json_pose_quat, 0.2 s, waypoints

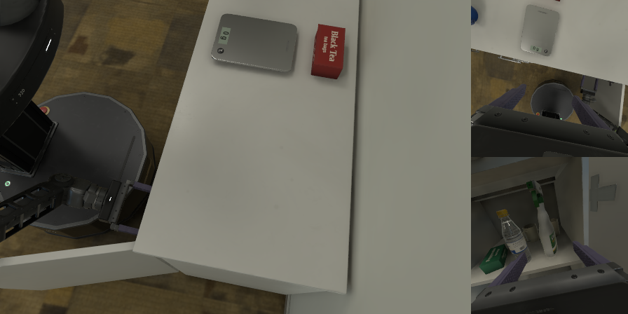R 460 -218 513, 96 -1 -27, -1 -100 0, 110. L 438 146 1033, 0 0 -100, 0 -100 0, 110. Camera 694 -406 1438, -4 40 -91, 98 18 3
{"right": {"position": [0.460, -0.218, 0.513], "rotation": [0.004, 0.796, -0.005, 0.605], "gripper": 0.110}, "left": {"position": [0.438, 0.146, 1.033], "rotation": [0.000, 1.000, 0.000, -0.001], "gripper": 0.110}}

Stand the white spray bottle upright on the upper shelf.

{"done": true}
